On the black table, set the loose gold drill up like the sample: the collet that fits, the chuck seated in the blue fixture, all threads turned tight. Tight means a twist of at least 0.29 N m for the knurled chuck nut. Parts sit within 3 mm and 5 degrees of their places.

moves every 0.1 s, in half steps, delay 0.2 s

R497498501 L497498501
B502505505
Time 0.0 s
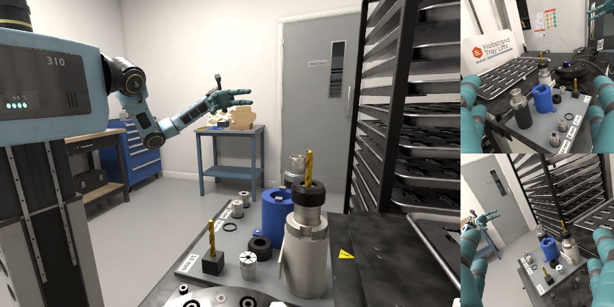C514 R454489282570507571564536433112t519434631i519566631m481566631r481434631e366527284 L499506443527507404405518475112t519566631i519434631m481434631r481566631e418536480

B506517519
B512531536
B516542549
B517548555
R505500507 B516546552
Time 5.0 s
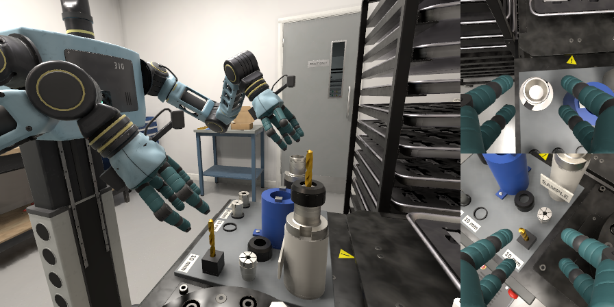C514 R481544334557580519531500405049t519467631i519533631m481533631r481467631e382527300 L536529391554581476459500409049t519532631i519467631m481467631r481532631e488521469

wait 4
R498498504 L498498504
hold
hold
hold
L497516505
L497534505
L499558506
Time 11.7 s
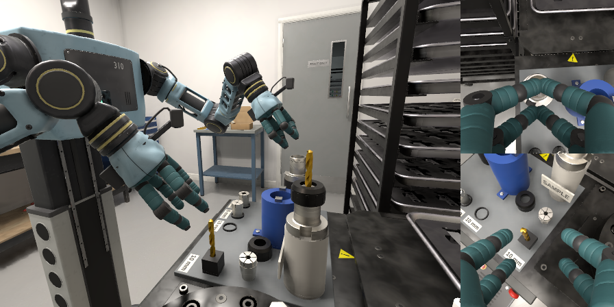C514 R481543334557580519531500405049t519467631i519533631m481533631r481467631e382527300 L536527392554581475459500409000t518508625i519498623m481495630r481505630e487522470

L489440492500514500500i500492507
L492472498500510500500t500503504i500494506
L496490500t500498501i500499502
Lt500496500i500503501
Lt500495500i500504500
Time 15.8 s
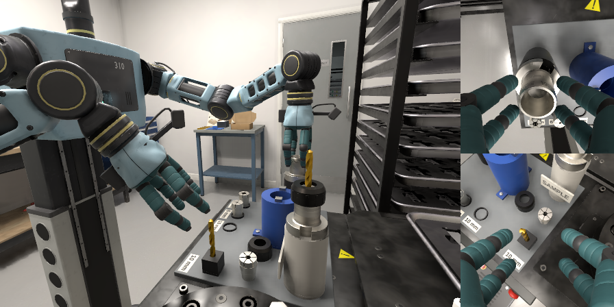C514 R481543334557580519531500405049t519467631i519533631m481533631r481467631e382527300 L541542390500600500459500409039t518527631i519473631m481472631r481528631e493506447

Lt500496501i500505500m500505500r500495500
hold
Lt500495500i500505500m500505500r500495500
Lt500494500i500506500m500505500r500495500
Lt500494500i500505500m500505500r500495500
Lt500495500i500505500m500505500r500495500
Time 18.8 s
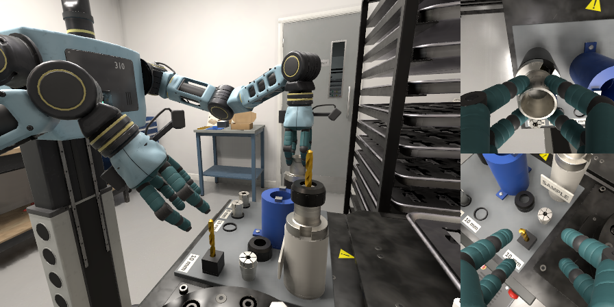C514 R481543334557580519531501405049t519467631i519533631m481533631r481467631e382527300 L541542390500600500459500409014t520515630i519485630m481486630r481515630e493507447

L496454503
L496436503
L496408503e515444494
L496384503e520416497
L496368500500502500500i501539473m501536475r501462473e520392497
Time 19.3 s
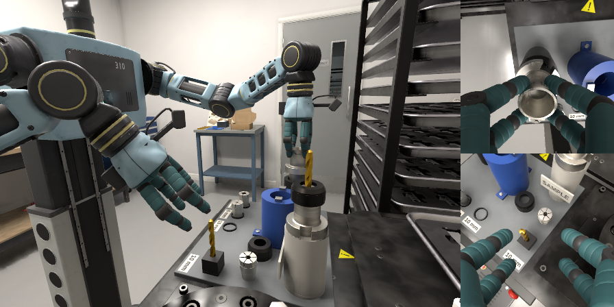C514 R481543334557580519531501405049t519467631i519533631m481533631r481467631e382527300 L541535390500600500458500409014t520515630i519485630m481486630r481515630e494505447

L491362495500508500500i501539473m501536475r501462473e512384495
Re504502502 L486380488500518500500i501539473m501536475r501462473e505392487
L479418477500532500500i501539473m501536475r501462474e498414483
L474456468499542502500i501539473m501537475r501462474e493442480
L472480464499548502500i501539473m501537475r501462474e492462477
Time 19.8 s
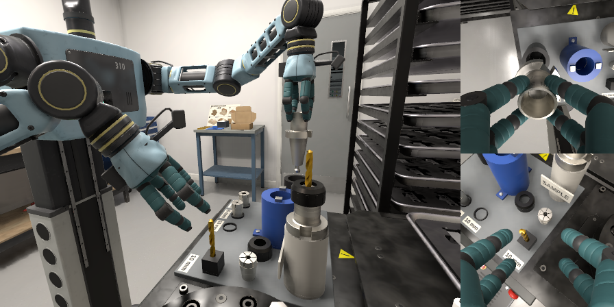C514 R481543334557580519531500405049t519467631i519533631m481533631r481467631e382527300 L540513388501600500453500412014t520515630i519485630m481486630r481515630e497487447

L471492461500548500500t498476488i501539473m501536475r501462474
L469494460500550500500i502539473m502536475r502462474
L468494462500550500500i502539473m502537475r502462474
L467494461500550500500i502539473m502537475r502462474
L468496462498550499500i502539473m502537475r502462474
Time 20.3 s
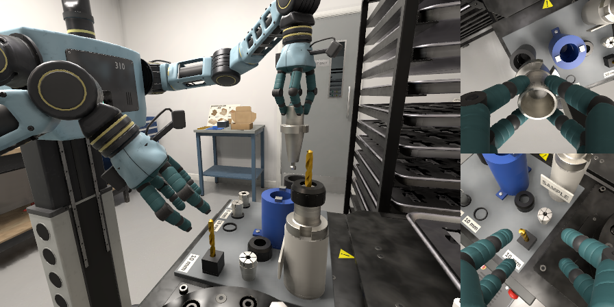C514 R481544334557580519531501405049t519467631i519533631m481533631r481467631e382527300 L535510381500600500427500431014t519515630i519485630m481486630r481515630e496479443

L469496460498550499500i502539473m502537475r502462474
L469496460497552501500i502539473m502537475r502462474
L469496460499552502500i502539473m502537475r502462474
L468496462500550500500i502539473m502537475r502462474
L471498466500546500500i502539473m502537475r502462474
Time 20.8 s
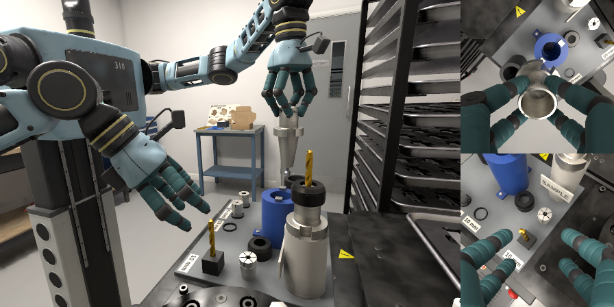C514 R481544334557580519531501405049t519467631i519533631m481533631r481467631e382527300 L529510372500600500408500460014t519515630i519485630m481486630r481515630e494479437

L474506472498538499500i502539473m502537475r502462474
L481518480498528499500i502539473m502537475r502462474
L489522492i502539473m502537475r502462474
L492516498500508500500i502539473m502537475r502462474
Li502539473m502537475r502462474
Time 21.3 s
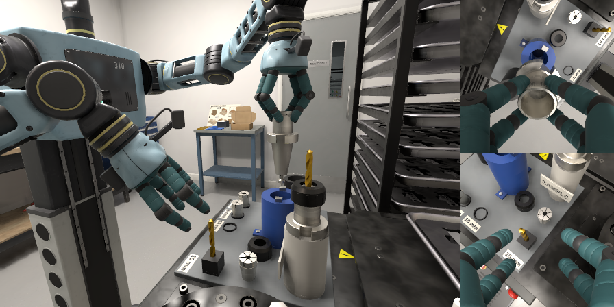C514 R481544334557580519531501405049t519467631i519533631m481533631r481467631e382527300 L525512366500600500401500485014t519515630i519485630m481486630r481515630e491479432

Li502539473m502537475r502462474
Li502539473m502537475r502462474
Li502539473m502537475r502462474
Li502539473m502537475r502462474
Li502539473m502537475r502462474
Li502539473m502537475r502462474
L497494505i502539473m502537475r502462473
Li502539473m503537475r502462473
Li503539473m503537475r503462474
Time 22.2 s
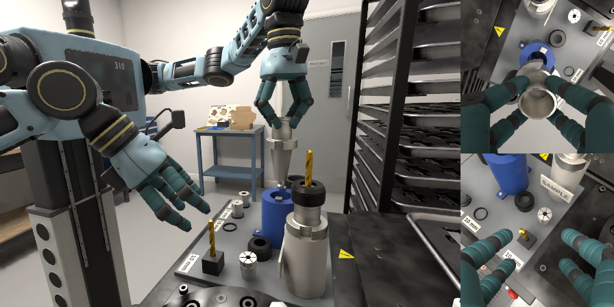C514 R481544334557580519531501405049t519467631i519533631m481533631r481467631e382527300 L525515365500600500401500488014t519515630i519485630m481486630r481515630e491480431

Li503539473m503537475r503462474
L495494504i503539472m503537474r503462473
Li503539472m503537474r503462473
Li503539473m503537475r503462474
L497496505i503539473m503537475r503462474
L497508505i503539472m503537474r503462473
L497526505i503539472m503537474r503462473
L497552505500498500500i503539472m503537474r503462473
L498576504i503539472m503537474r503462473e504536509
L498592504i503539472m503537474r503462473e503542511
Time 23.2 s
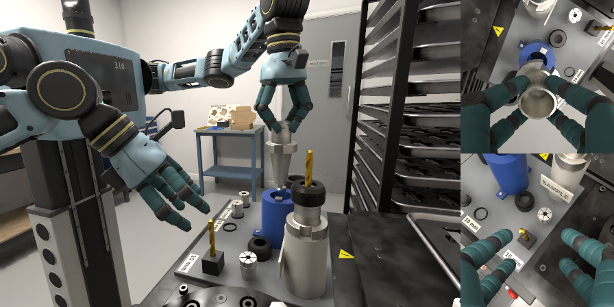C514 R481544334557580519531501405049t519467631i519533631m481533631r481467631e382527300 L524518365500600500401500488014t519515630i519485630m481486630r481515630e491482432

L498596504i503539473m503537474r503462473
L495582504i503539473m503537474r503462473
L495564504t497477489i503539473m503537475r503462473
L495544504i503539472m503537474r503462473
L497530505i503539473m503537475r503461473
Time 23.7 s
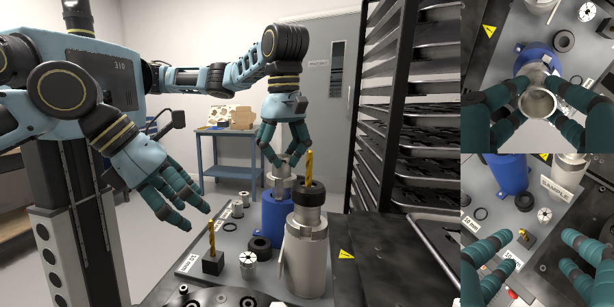C514 R481544334557580519531501405049t519467631i519533631m481533631r481467631e382527300 L525536365500600500401500488014t519515630i519485630m481486630r481515630e492490434

L497516505t498476488i503539473m503537474r503461473
Li503539473m503537474r503461473
Li503539473m503537474r503461473
Li503539473m503537474r503461473
L496494503i503539473m503537474r503461473
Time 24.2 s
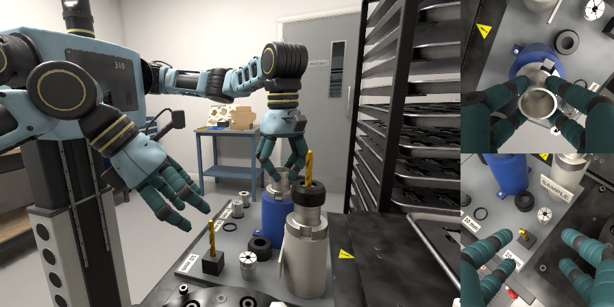C514 R481544334557580519531501405049t519467631i519533631m481533631r481467631e382527300 L525542365500600500401500488014t519515630i519485630m481486630r481515630e492494435

Li503539473m503537474r503461473
Rt500505500i500495500m500495500r500505500 L496500503t499480491i502533480m502531481r502467480
Ri500496499m500496499r500504499 L496500503501498498500t499492497i501514494m501513494r501486494
Rt500512497i500482496m500482496r500518496 Lt500501500i500499500m500499500r500501500
R505498503500506504500t500506500i500495500m500495500r500505500 Lt500503500i500497500m500497500r500503500
R513498505499516511500t500504501i500497501m500497501r500503501 L498498504500500500500t500505500i500496500m500496500r500505500
R527504508496534520500t500505499i500493499m500493499r500507499 L500486504t499516500i500485500m500485500r500515500
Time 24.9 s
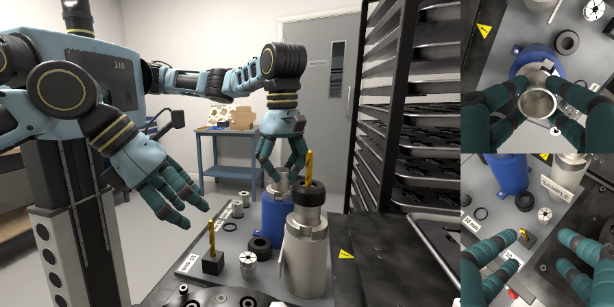C514 R481543334557580519531500405041t519472631i519529631m481529631r481471631e382527300 L525542365500600500401500487016t519516630i519484631m481484630r481516630e492494434

R542508511495550529500t500517494i500475491m500475491r500525491 L499468506497500501500t499516501i500483500m500483500r500516500
R556512515496562537500t500504499i500496499m500496499r500504499 L498442517491500500500t500510501i500488500m500487500r500511500
R564512517499572543500t500495502i500507502m500507502r500493502e660492533 L494420531483500498500t500502500i500496500m500495500r500504500
R569512520502578547500e660464529 L489406553470498497500m500500501
R570512518505580546500e650442525 L484398575457496495500i500501500m500501500
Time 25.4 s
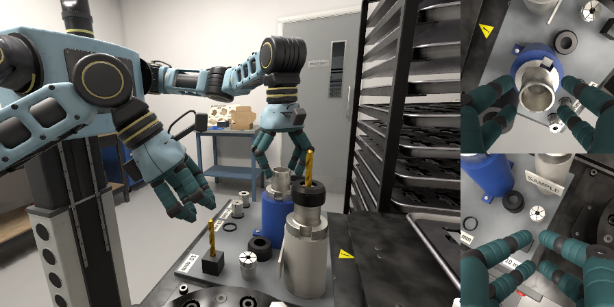C514 R486545334548588506509502400004t519488628i519508627m481508627r481492627e397531303 L524538365501600499401500487050t518533631i519467631m481467631r481532631e493493436

R567514514508582543500i500503501m500503501r500497501e633434528 L479396591448496494500m500501500
R562516511514582542500e614432529 L476396601443496492500e509518674
R548522508517580535500e588440523 L474400605440496492500
R534528505519574528500e561450518 L475404607439496491500
R520528502516560520500e536462509 L474406606436496492500
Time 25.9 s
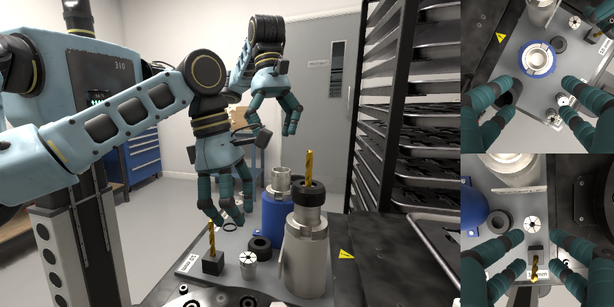C514 R499549337520598493461502408025t519479631i519520631m481520631r481480631e426522309 L523521376505597475401501485049t519532631i519467631m481467631r481532631e498494462

R508524498513546514500e521472500 L473410608435496489500
R501514498507528508500e511480497 L473416604439496491500
L476426594443496492500
R498502499 L481442576454498493500
L485458556465498492500
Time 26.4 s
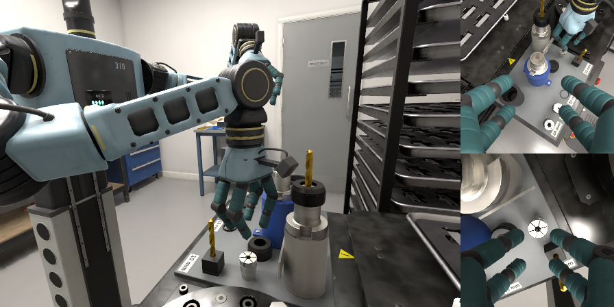C514 R504554337500600499424500434025t519479631i519521631m481521631r481479631e434514310 L518501398513574434402501481049t519532631i519467631m481467631r481532631e489498496

L491474534
L494486515489500499500
hold
hold
hold
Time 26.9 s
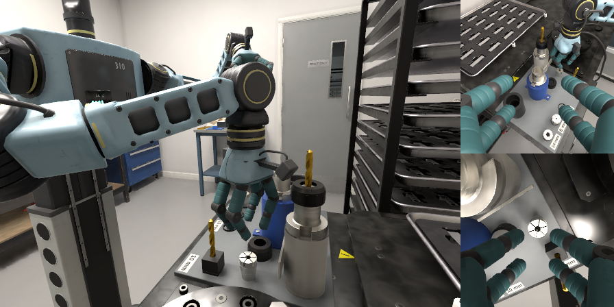C514 R504555338499600500423499436025t519479631i519521631m481521631r481479631e434513310 L516492408517557420402500479049t519532631i519467631m481467631r481532631e476496513

hold
hold
hold
R496498498 L497500496
hold
hold
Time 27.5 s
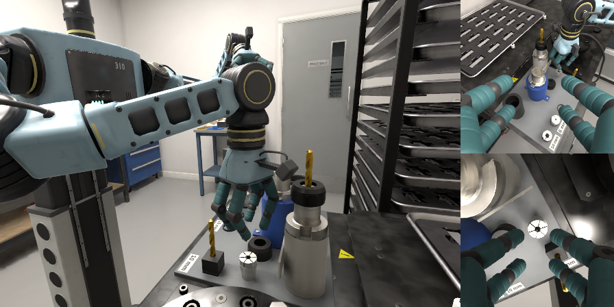C514 R504555337499600500423499436025t519479631i519521631m481521631r481479631e434513310 L516492408517556419402500480049t519532631i519467631m481467631r481532631e476496513

L496498498
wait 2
R496510500
R496524500501502498500
R494546499
R495560497
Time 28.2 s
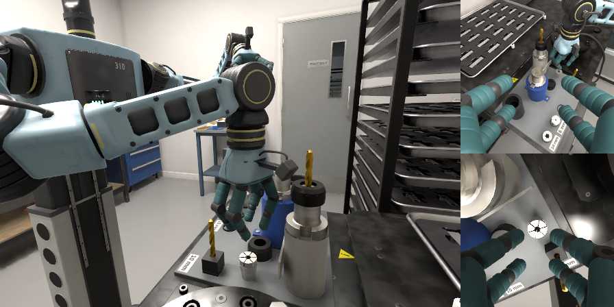C514 R504555337499600500423499436025t519479631i519521631m481521631r481479631e434513310 L516492408517556419402500480049t519532631i519467631m481467631r481532631e476496513

R495566497
R496564498
R497552501
R497540501
R497524501
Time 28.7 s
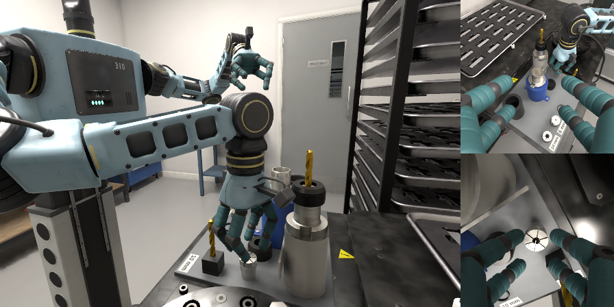C514 R504566337500600500422500437025t519479631i519521631m481521631r481479631e432517311 L516492408517556419402500480049t519532631i519467631m481467631r481532631e476496513

hold
hold
hold
hold
Rt500504500i500496500m500496500r500504500
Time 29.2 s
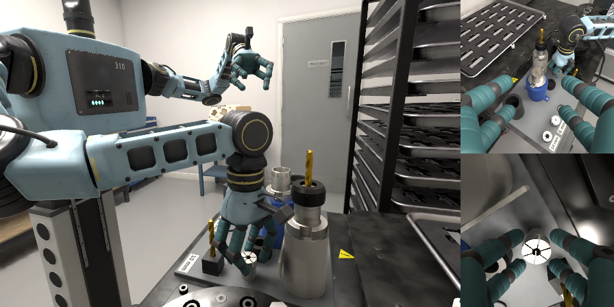C514 R504571337500600500423500437025t519479631i519521631m481521631r481479631e431519311 L516492408517556419402500480049t519532631i519467631m481467631r481532631e476496513

R498498499500498500500
Rt500504500i500496500m500496500r500504500
R497498501500500500500t500504500i500496500m500496500r500504500
Rt500504500i500496500m500496500r500504500
R496500500501500498500t500504500i500496500m500496500r500504500
Rt500499500i500496500m500496500r500504500
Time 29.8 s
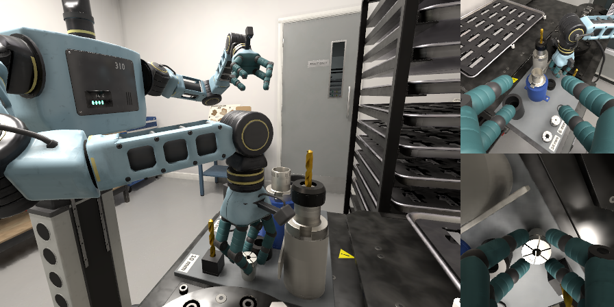C514 R504571337500600500423500436016t519484631i519516631m481516631r481484631e432519311 L516492408517556419402500480049t519532631i519467631m481467631r481532631e476496513

R496500498i500501500m500496500r500504500
R498500499500500500500m500496500r500504500
R498496499m500496500r500505500
R498484499m500496500r500505500
R498466499m500501500r500505500
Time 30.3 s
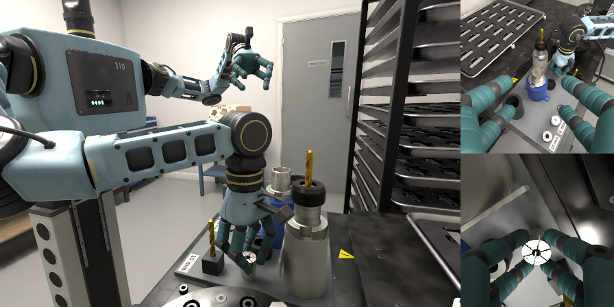C514 R504571337501600500423501436014t519484631i519515631m481511631r481488631e431519311 L516492408517556419402500480049t519532631i519467631m481467631r481532631e476496513

R498438499i500499500m500499500r500502500
R497414501t500504499i500494498m500494498r500505497
R499392502t500507497i500489496m500489495r500509495
R504380509t500509497i500487495m500487494r500512494e527444492
R519380528t500502501i500499502m500497501r500502501e543422501
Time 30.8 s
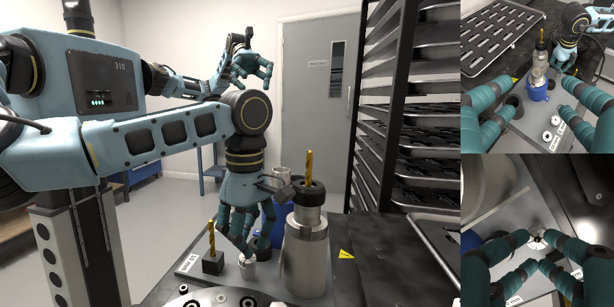C514 R504561337501600500423501436010t519486630i519513630m481507631r481494630e432516310 L516492408517556419402500480049t519532631i519467631m481467631r481532631e476496513

R534390551i500502503e560410519
R548402570t500500502i500501503e570412543
R558410582t500503501i500497501e573412563
R564416587t500504500i500496500e572416581
R564420587t500505500i500497500e567424594
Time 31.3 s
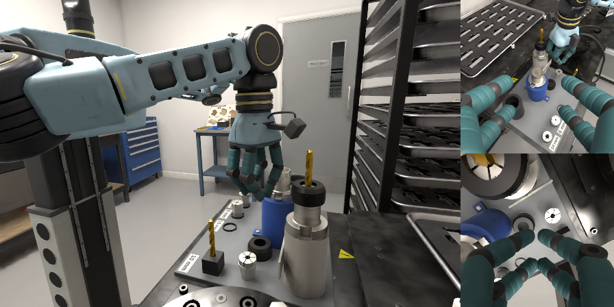C514 R509542343500600500423500436002t519490631i519508631m481507632r481493632e440502311 L516492408517556419402500480049t519532631i519467631m481467631r481532631e476496513

R560430586t500503499i500495498m500492497r500508497e556438602
R552444576t500503498i500494497m500492496
R537472557t500503498m500493497r500507497
R522500535m500493497r500507497
R510512515
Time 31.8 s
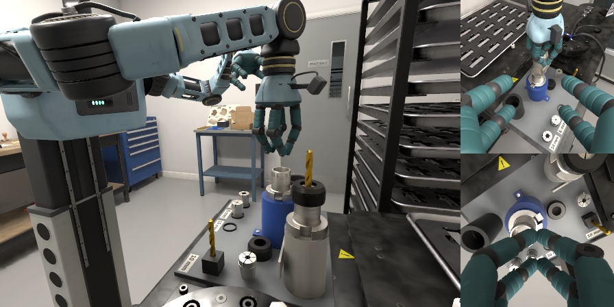C514 R522526362499600500423500436000t519493631i519506631m481506632r481494632e453488329 L516492408517556419402500480049t519532631i519467631m481467631r481532631e476496513

Ri500495498
Rm500494497r500506497
hold
Rt500503499
hold
